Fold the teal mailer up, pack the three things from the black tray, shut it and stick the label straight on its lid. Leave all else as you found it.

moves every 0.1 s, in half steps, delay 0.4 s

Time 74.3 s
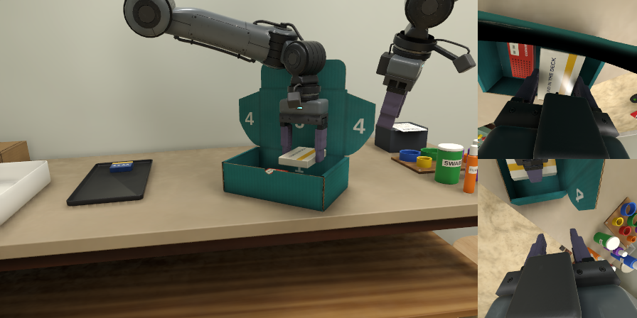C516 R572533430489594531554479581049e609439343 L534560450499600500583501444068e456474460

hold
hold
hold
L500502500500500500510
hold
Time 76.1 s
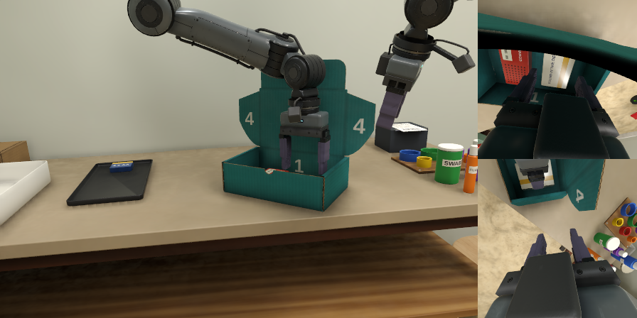C516 R571533430489594531554479581049e609439343 L534564451500600500583500444078e455474461

L396502548501520502500e411484533
L398502547500520500500e408476537
L398502547500520500500e408468537
L399502549500520500500e410460536
L401508548498520501500e414454534
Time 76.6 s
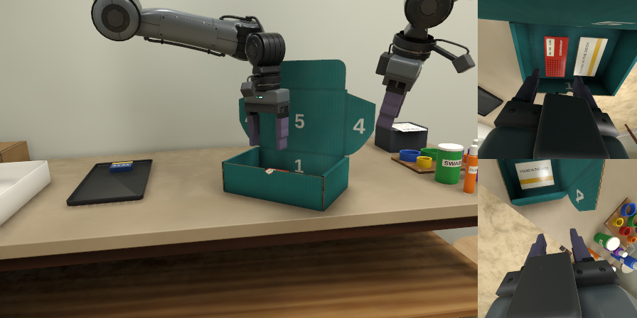C516 R571533430489594531554479581049e609439343 L512552462500600500574500432067e434475463

L401514548500520500500e416450530
L400516546500520500500e421446526
L400518546500520500500e429444521
L403520547500518500500e436444517
L401520548500518500500
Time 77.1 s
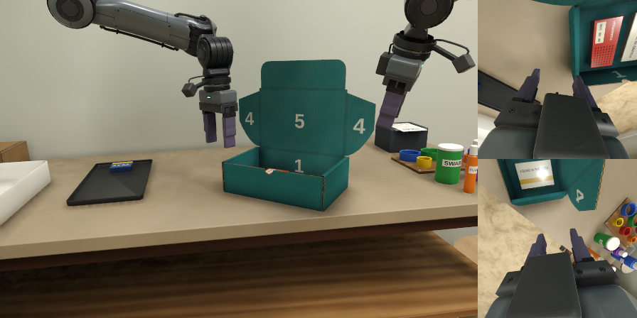C516 R571533430489594531554479581049e609439343 L484553475500600500559500419067e409465473

L400520546500520500500
L400520546500520500500
L401520548500520500500
L401518548500520500500
L403518547500520500500
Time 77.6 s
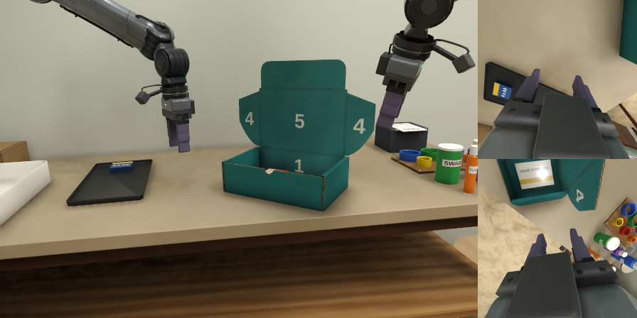C516 R571533430489594531554479581049e609439343 L456558488500600500543500410067e390450478

L402518545500520500500
L410518543502518499500
L425514537502514499500
L457508522500508500500
hold
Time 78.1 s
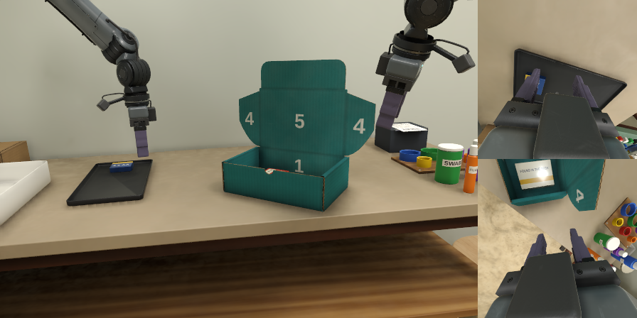C516 R571533430489594531554479581049e609439343 L431563500500600500526500403067e380439480

hold
hold
L500524500501500502500
L500548500
L503546498
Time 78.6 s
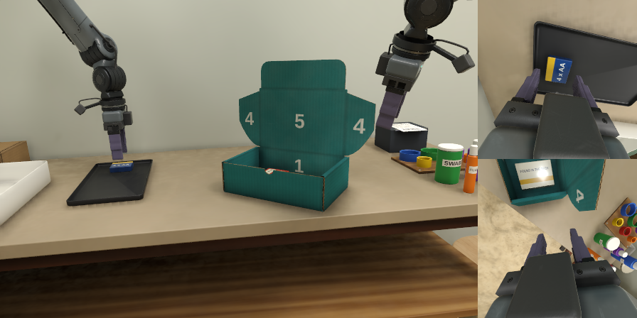C516 R571533430489594531554479581049e609439343 L412566510501600500513500401067e378435481

L500532500
L498516501
hold
hold
L498500501500500500478
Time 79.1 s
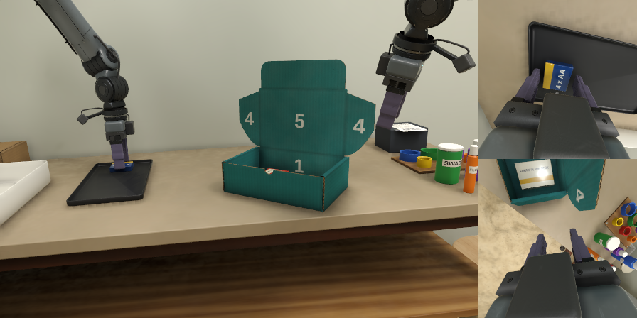C516 R572533430489594531554479581049e609439343 L413574509500600500513500401067e382442480

hold
hold
hold
hold
hold
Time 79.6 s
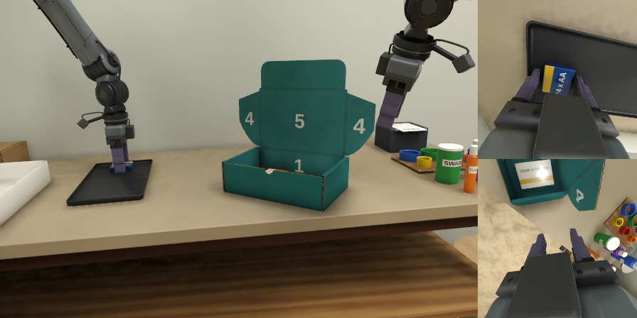C516 R571533430489594531554479581049e609439343 L412576509500600500513500401067e383443480

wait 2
L509464495500498500500
L520428491500496500500
L540416482500488500500
L568422469500480500500e482464512
L587438459498476501500
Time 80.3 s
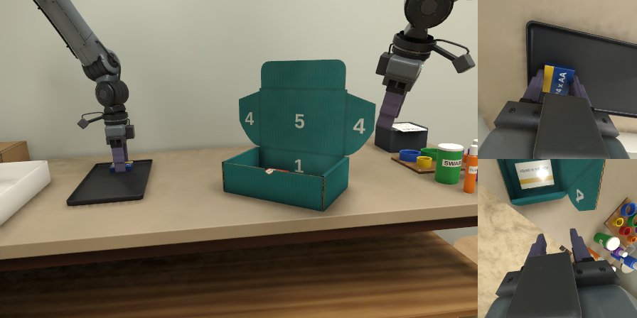C516 R571533430489594531554479581049e609439343 L412576509500600500513500401051e383443480

L596454458498474501500
L603474454500476500500
L605488453500476500500
L605494451499476498500
L606496453499476498500
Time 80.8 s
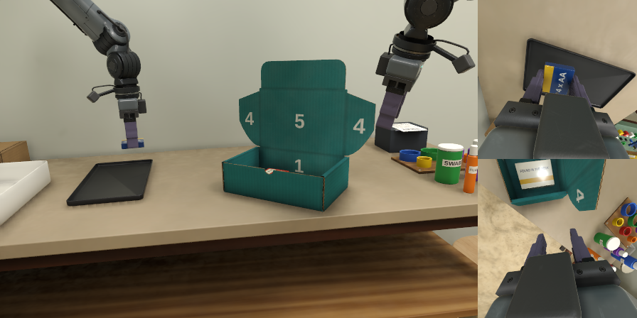C516 R571533430489594531554479581049e609439343 L427556503499600501527501404051e377433482

L606496453500476500500
L606496453500476500500
L606496453500476500500
L606496453500476500500e589560483
L606496453500476500500e594554480
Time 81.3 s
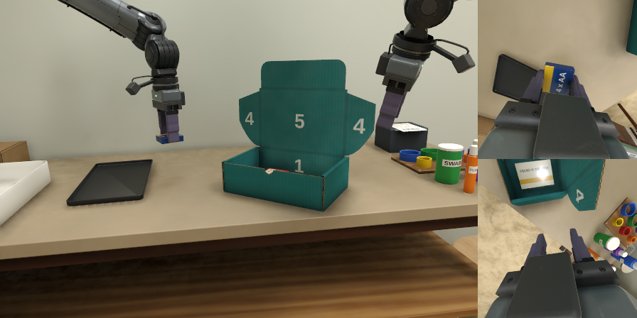C516 R571533430489594531554479581049e609439343 L452552491500600500547500412051e388448480

L606496453500476500500e599550473
L605494451498476501500e601544467
L604498452500476500500
L598514457500478500500
L585534460500480500500
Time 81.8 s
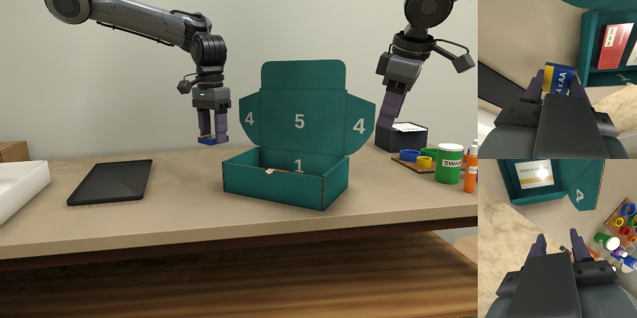C516 R571533430489594531554479581049e609439343 L482551478500600500566500425051e411465475

L552562474500488500500
L516582491
L498572505e509492525
L497550506501500497500e507494517
L497524504
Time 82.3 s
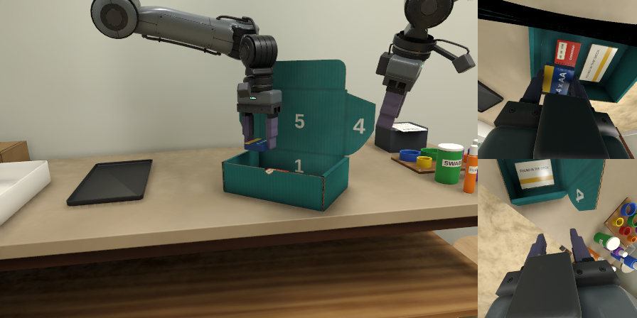C516 R572533430489594531554479581049e609439343 L513554464499600500582501443051e437474466

hold
hold
hold
hold
hold
